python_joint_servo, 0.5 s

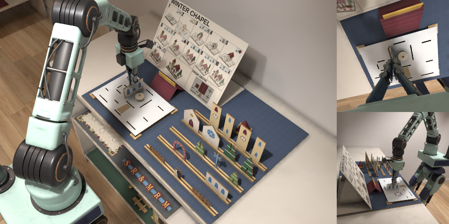R joints -32 45 0 89 0 46 32, 503 291 906, 0 0 -100, 0 -100 0, 3. Torso joints 400. Base. Camera -45 -543 1914, 42 48 -77, 75 -66 0
arm.servo_j([-0.558, 0.791, -0.007, 1.546, 0.003, 0.805, 0.555])
arm.gripper.move(0.003)
torso.move(0.400)
base.move(0.000, 0.000, 0.000)

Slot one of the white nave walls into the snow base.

arm.servo_j([-0.558, 0.789, -0.007, 1.547, 0.003, 0.808, 0.554])
arm.gripper.move(0.018)
